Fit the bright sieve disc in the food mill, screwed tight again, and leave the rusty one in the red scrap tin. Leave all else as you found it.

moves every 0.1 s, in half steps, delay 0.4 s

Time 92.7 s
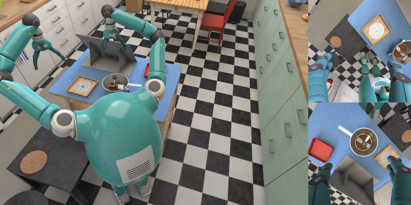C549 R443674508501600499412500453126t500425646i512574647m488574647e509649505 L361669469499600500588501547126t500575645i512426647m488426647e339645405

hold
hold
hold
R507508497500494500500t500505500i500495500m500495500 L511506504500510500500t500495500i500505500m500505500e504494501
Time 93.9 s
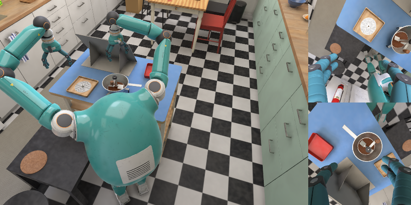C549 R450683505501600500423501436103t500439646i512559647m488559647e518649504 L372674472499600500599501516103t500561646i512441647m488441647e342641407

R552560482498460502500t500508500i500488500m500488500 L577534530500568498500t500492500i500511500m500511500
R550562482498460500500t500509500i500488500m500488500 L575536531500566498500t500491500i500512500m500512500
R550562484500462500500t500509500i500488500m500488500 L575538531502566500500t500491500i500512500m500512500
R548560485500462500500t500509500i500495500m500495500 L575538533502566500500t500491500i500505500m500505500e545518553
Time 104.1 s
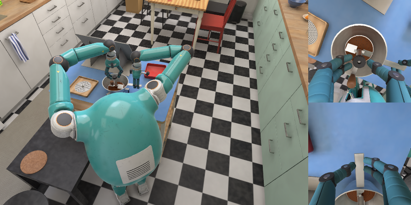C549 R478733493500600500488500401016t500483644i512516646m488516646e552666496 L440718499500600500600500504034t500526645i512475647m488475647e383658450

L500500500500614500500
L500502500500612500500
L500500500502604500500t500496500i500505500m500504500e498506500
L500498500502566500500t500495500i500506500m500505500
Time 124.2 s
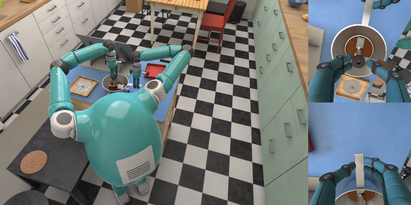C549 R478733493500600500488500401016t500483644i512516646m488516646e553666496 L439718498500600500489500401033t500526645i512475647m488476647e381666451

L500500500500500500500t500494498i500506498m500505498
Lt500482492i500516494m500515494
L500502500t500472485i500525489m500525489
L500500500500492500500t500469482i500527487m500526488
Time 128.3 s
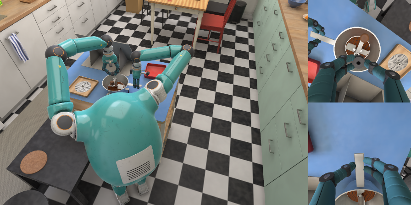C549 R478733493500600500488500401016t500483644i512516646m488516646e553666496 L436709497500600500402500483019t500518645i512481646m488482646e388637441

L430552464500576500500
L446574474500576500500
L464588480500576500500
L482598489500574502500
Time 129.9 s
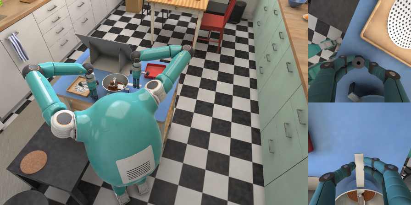C549 R478733493500600500488500401016t500483644i512516646m488516646e553667496 L405749483500600500486500599019t500518645i512481646m488482646e354662436

Lt500507500i500494500m500493500
Li500496500m500495500
hold
hold
hold
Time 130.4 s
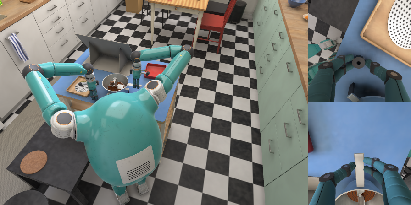C549 R478733493500600500488500401016t500483644i512516646m488516646e553667496 L405750483500600500486500599026t500522645i512478647m488478647e354662436

hold
L500486500
L500470500
L500448500
L500430500
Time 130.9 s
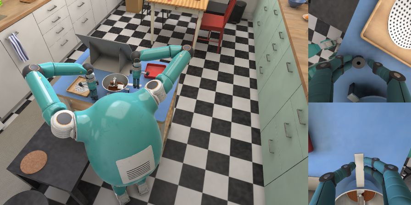C549 R478733493500600500488500401016t500483644i512516646m488516646e553667496 L405750483500600500486500599037t500528645i512474647m488474647e354662436

L500416502
L502412502500502500500
L505412503500510500500
L511418504500524500500t500497501i500502500m500503500
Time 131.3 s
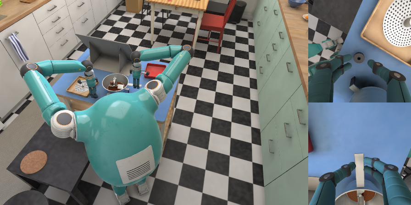C549 R478733493500600500488500401016t500483644i512516646m488516646e553667496 L405741483500600500486500599037t500528645i512474647m488473647e354659434

L520424510500546500500t500494499i500506499m500506499e518474501
L532432516500568500500t500498500i500502500m500502500e527480511
L545446520500582500500e535490524
L551462523500588500500e541500533
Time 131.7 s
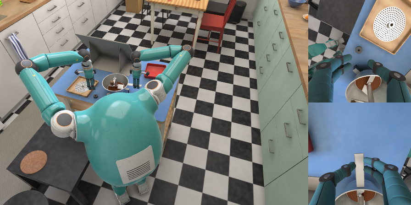C549 R478733493500600500488500401016t500483644i512516646m488516646e553667496 L405723483500600500491500600037t500528645i512474647m488473647e354650430

L561476529502590500500
Rt500528485i500475488m500476489 L567490532502590500500
L569498532500592500500
L569498532500592500500
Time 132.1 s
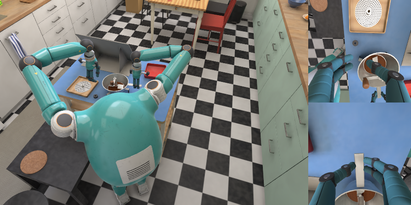C549 R478733493500600500488500401016t500483644i512516646m488516646e552667496 L413709486500600500541500591031t500525645i512477647m488476647e359646432

L567500532502588500500
L562500529502580500500
L547500522502560500500
L531500514502540500500
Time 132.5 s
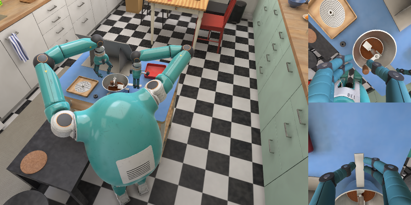C549 R478733493500600500488500401016t500483644i512516646m488516646e552667496 L427707493500600499589500545032t500525645i512476647m488476647e370650441

L513500506500520500500
hold
L500500500
hold
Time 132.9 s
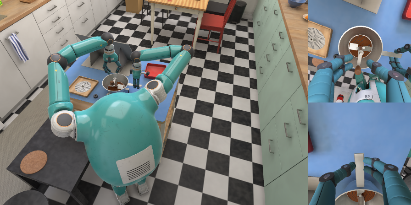C549 R478733493500600500488500401016t500483644i512516646m488516646e552666496 L439707498500600500600500495032t500525645i512476647m488476647e383654448

L500502500
L500508500
L498516500500502500500
L498532500
L500546500500502500500
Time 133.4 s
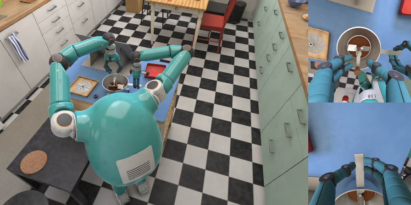C549 R478733493500600500488500401016t500483644i512516646m488516646e553666496 L440707498500600500599500489032t500525645i512476647m488476647e385654449

L500554500
L500554500
L500548500
L500540500e496514503
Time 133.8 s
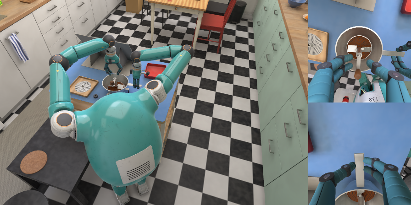C549 R478733493500600500488500401016t500483644i512516646m488516646e553666496 L440712498499600500599501488032t500525645i512476647m488476647e384656449

L500526500e498506500
L500514500
hold
hold
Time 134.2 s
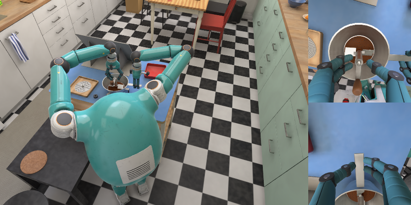C549 R478733493500600500488500401016t500483644i512516646m488516646e553666496 L440723499500600500599500488032t500525645i512476647m488476647e383662450

L500500500
Lt500492500i500509500m500509500
Lt500489500i500512500m500512500
Lt500494500i500504500m500505500
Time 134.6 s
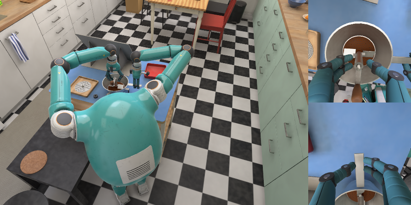C549 R478733493500600500488500401016t500483644i512516646m488516646e553666496 L440726499500600500599500488032t500525645i512476647m488476647e383663451

Lt500492497i500507497m500507497
Lt500481491i500515493m500516493
Lt500471484i500524489m500524489
Lt500471484i500522490m500524489
Lt500474485i500518492m500522490
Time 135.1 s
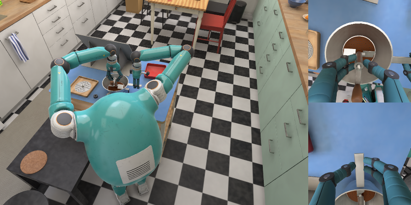C549 R478733493500600500488500401016t500483644i512516646m488516646e553666496 L440726499500600500599500488015t500517645i512484647m488484647e382663451

Lt500479489i500513495m500518492
Lt500477488i500515494m500521491
Lt500474485i500517492m500523489
L500494498t500473484i500518491m500524488
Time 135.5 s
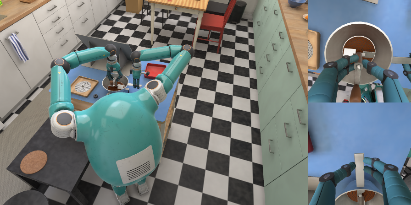C549 R478733493500600500488500401016t500483644i512516646m488516646e553666496 L440726499500600500599500488007t500513644i512490644m488487646e383663451

L500482498t500474485m500523489
L500462498i500517492
L500440500
Rt500515494i500487495m500487495 L500424500
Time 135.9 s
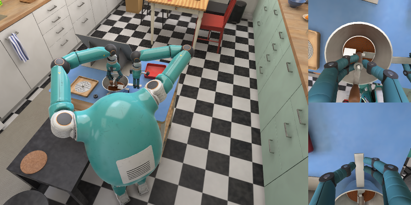C549 R478733493500600500488500401016t500483644i512516646m488516646e553666496 L440726499499600500599500488007t500513644i512490645m488487646e383663451

Rt500501500i500499500m500499500 L500420500t500477487i500515493m500521490
Rt500499500i500501500m500501500 L500424500t500483492i500510496m500517493
Rt500498500i500503500m500503500 L502434500t500481490i500512495m500518492
Rt500497500i500504500m500504500 L495448493t500478488i500514493m500521490
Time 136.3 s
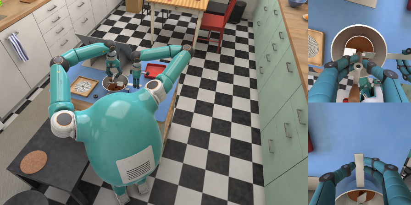C549 R478733493500600500488500401016t500483644i512516646m488516646e553666496 L440717499499600500599501488007t500513644i512490645m488487646e383659450

L482462481t500476486i500516492m500523488
R500494498t500499501i500497501m500497501 L464474462t500476487m500523489
R500484498t500499501m500496501 L446488441i500517492m500524489
R492468500t500497500i500504500m500504500 L433500427
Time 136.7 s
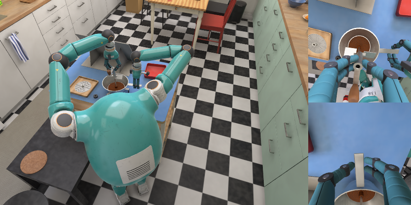C549 R478733493500600500488500401021t500480645i512518646m488518646e553666496 L440701498500600500599500488008t500513644i512490645m488486646e385652448

R480454502 L428504422e406492443
R464450505 L426506420
R446454506m500503500 L426506418
R432458509 L426506418
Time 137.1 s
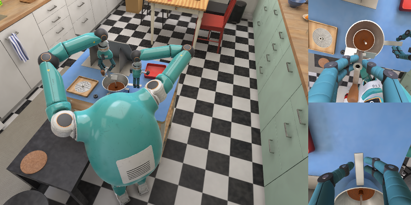C549 R478731493500600500488500401022t500478646i512517647m488517647e553666495 L431697489499600500599501488007t500512643i512490645m488486646e375648443

R426460508 L426504418t500477488i500516493m500523489
R424466508 L428504420e434504419
R422470509 L431504424e441502413
R422476509 L443504437
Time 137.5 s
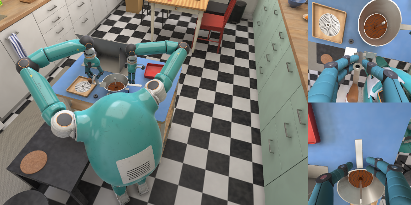C549 R469721494500600500488500401031t500475645i512524646m488523646e546664499 L415698472500600501599501488007t500512643i512490645m488486646e356648430

R424484508 L459502457
R436494508e436494508 L477502476t500478489i500515493
R456498506 L492500491
R474498503 Lt500479489
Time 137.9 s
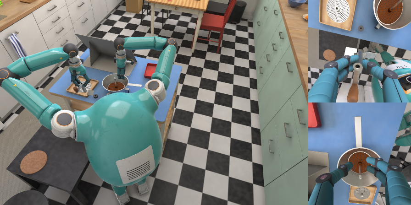C549 R453713497500600500488500401031t500475645i512524646m488524646e528663506 L399699456500600501599501488007t500512643i512490645m488486646e340649413

Li500514493m500522489
Li500514494
Lt500479490m500522490
hold
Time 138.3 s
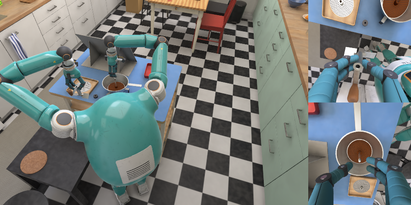C549 R441712498500600500488500401031t500475645i512524646m488524646e515662509 L395700451500600500599500488007t500512644i512490645m488486646e336650405

R500504502
R500512502
R500526502 Lt500481490i500512494m500521490
R501544504 Lt500482491i500512495m500520491
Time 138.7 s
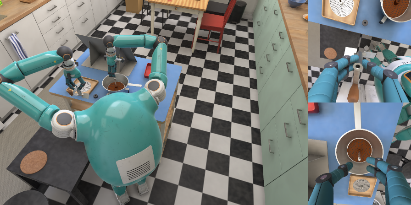C549 R440712498500600500488500401031t500475645i512524646m488524646e513662509 L395700451500600500599500488007t500513644i512490645m488486646e336650405

R501556504 Li500511495
R500564502 Lt500483491m500519491
R498566500
R500566500
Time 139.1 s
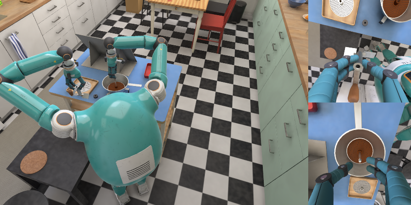C549 R440716499500600500488500401031t500475645i512524646m488524646e514663509 L395700451499600500599501488007t500513644i512490645m488486646e336650405

R500562500e499524504
R500554500
R500538500 Lt500481491i500512495m500520490
R500522500
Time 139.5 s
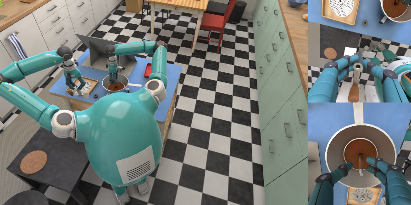C549 R440730499500600500488500401031t500475645i512524646m488524646e514670511 L395700451499600500599501488008t500513644i512490645m488486646e336650405

R500512500
hold
hold
Rt500504500i500496500m500496500
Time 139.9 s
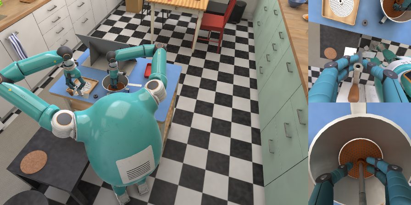C549 R440740499500600500488500401031t500475645i512524646m488524646e513675511 L395700451499600500599501488008t500513644i512490645m488486646e336650405

hold
Rt500504500i500496500m500495500
Rt500504500i500496500m500495500
Rt500504500i500496500m500496500
Rt500504500i500496500m500495500
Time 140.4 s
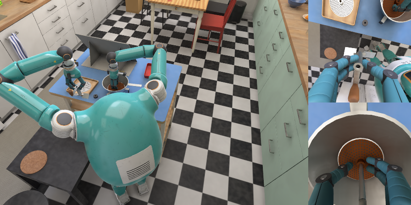C549 R440741499500600500488500401030t500476645i512523646m488523646e513676511 L395700451499600500599501488008t500513644i512490645m488486646e336650405

Rt500504500i500496500m500495500
Rt500504500i500496500m500495500
Rt500504500i500496500m500501500 Lt500482491i500511495
Rt500501500i500499500m500499500
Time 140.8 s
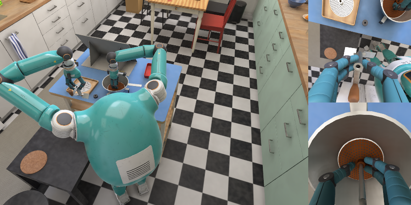C549 R440741499500600500488500401019t500481645i512518646m488517646e513676511 L395700451500600500599501488008t500513644i512490645m488486646e336650405

Rt500505498i500496499m500494498
Rt500509496i500493497m500490497
hold
Rt500510496i500492497m500491497
hold
Ri500493498
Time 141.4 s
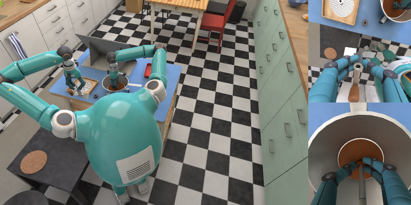C549 R440741499500600500488500401013t500485646i512515647m488515647e513676511 L395700451499600500599501488008t500513644i512490645m488486646e336650405

hold
R500498500
R500488500
R500474500
R500454500
R500436500
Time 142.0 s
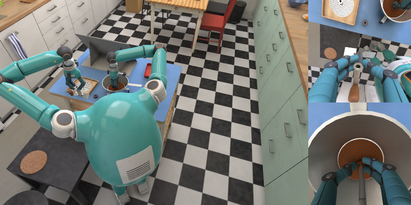C549 R440741499500600500488500401011t500486645i512514646m488513647e513676511 L395700451499600500599501488008t500513644i512490645m488486646e336650405

R500426500
R500422500t500511496i500492497m500490497
R500428500t500512495i500491496m500489496e500460492
R500436502t500513494i500490495m500488495
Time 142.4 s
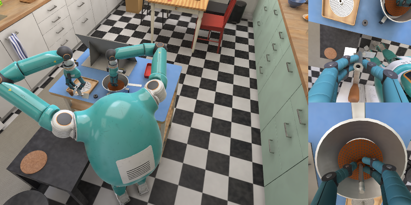C549 R440734499500600500488500401011t500486645i512514647m488513647e514674511 L395700451500600500599501488008t500513644i512490645m488486646e336650405

R505444503i500490496
R512456508
R529472523
R548488540
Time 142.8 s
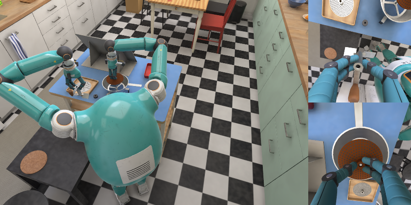C549 R440718499500600500488500401010t500486645i512513646m488513647e514666510 L395700451499600500599501488008t500513644i512490645m488486646e336650405

R567502552
R578512558
R583520562e579504479
R581522564
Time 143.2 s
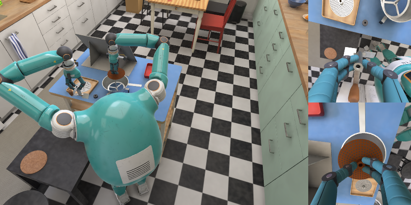C549 R444710503500600500488500401010t500487645i512513646m488513647e517662508 L395700451500600500599500488008t500513644i512490645m488486646e336650405

R579524564 Lt500481491i500511496m500521490
R581526562
R581526562
R579526562
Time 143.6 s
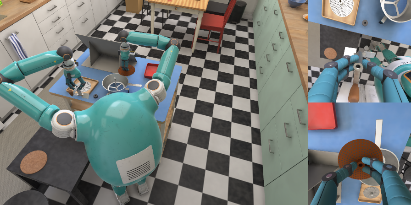C549 R461713515500600500488500401010t500487645i512513646m488513647e533663505 L395699451500600500599501488008t500513644i512490645m488486646e336650405

R579528560
R581528560 Lt500483492i500510496m500520490
R581530562
R579530562502502498500e525502483 Li500509496
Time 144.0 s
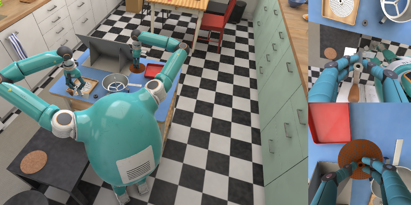C549 R479718528499600499488499401010t500487645i512513646m488513647e546666500 L395700451500600500599500488008t500513644i512490645m488486646e336650405

R576528559e518500486
R569524554502500500500 Lm500519491
R553518541
R535514526
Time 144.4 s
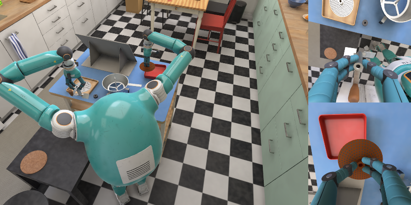C549 R497725541499600499488499401010t500487645i512513646m488513647e554667495 L395700451500600500599500488008t500513644i512490645m488487646e336650405

R516504511
R505500503
hold
hold
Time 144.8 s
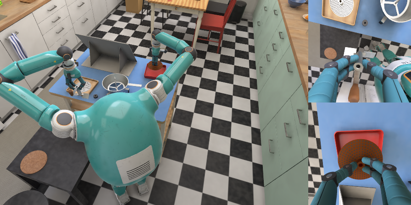C549 R510730551499600500488500401009t500487645i512513646m488513647e557668493 L395700451499600500599501488008t500513644i512490645m488486646e336650405

R498508498
R497518496
R497532496
R497542496
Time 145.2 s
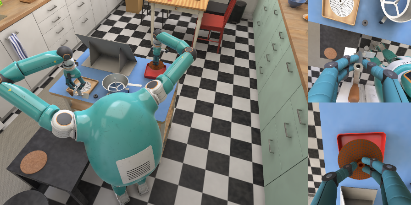C549 R511730552500600500488500401009t500487645i512513646m488513647e557669493 L395700451500600500599501488008t500513644i512490645m488486646e336650405

R497550496
R497552496
R500548498
R500538500
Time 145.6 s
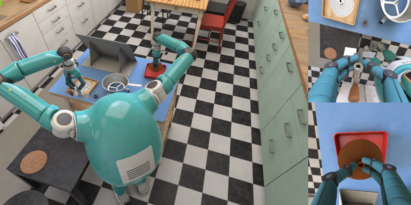C549 R511735552500600500488500401009t500487645i512513646m488513647e557670493 L395700451500600500599501488008t500513644i512490645m488486646e336650405

R500526500
R500514500t500509496i500493497m500491496
R500506500t500503499i500498499m500497499
Rt500499500i500501500m500501500
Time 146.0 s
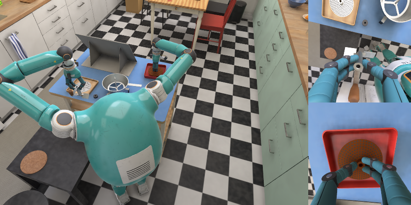C549 R510746551500600500488500401009t500487645i512513646m488513647e557673494 L395700451500600500599501488008t500513644i512490645m488486646e336650405

Rt500498500i500502500m500502500
Rt500497500i500503500m500503500
Rt500497500i500504500m500504500
Rt500492500i500510500m500510500
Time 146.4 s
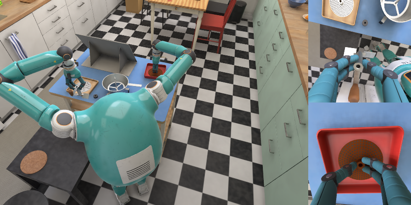C549 R510748551500600500488500401012t500485645i512514646m488514647e557674494 L395700451499600500599501488008t500513644i512490645m488486646e336650405

Ri500508500m500508500
Ri500505500
hold
Rt500499500
hold
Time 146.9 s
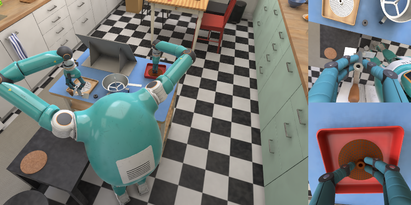C549 R510749551500600500488500401025t500479645i512521646m488521647e557674495 L395700451500600500599501488008t500513644i512490645m488486646e336650405

hold
R500486500
R500472498
R492458489
R480454479
R460462461e501482496
